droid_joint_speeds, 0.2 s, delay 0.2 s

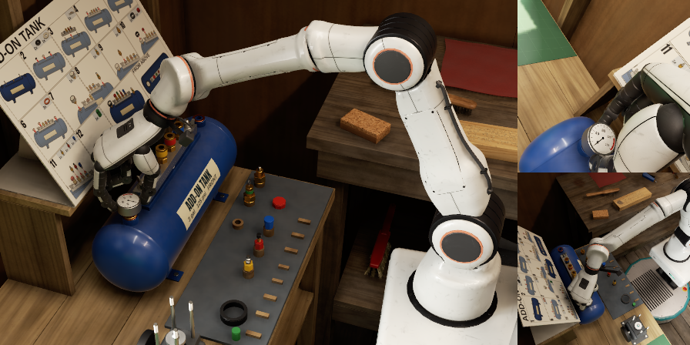R joints 8 20 95 22 44 -66, 715 -3 233, -1 0 -100, 91 42 -1, 23, tips 14 35 176, 22 96 178, 9 62 92, -14 58 82, -30 58 74. Torso joints 490. Base. Camera 188 1088 1263, 18 -76 -63, -97 -24 1

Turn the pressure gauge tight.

[-0.07, -0.07, 0.11, -0.29, -0.24, 0.68, 0.94, 0.007, 0.001, -0.001, 0.000, 0.000, 0.000, 0.000, 0.005, -0.005, 0.000, 0.003, -0.007, -0.004, 0.006, -0.005, 0.000, 0.000, 0.000, 0.00]
